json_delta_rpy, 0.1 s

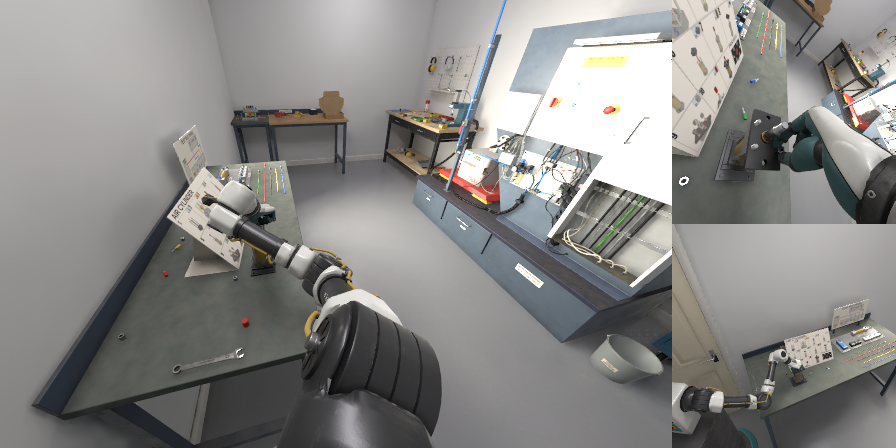R 435 -626 1036, 0 -3 -100, 17 -99 3, 0, tips 7 38 124, 24 54 126, 7 44 69, -10 42 61, -21 41 56. Base. Head -74 35. Camera 22 -91 1510, 21 -79 -58, -96 -27 1

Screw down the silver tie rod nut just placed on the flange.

{"arm": {"index": {"index_x": -1.4, "index_y": 0.0, "index_z": -0.7}}}
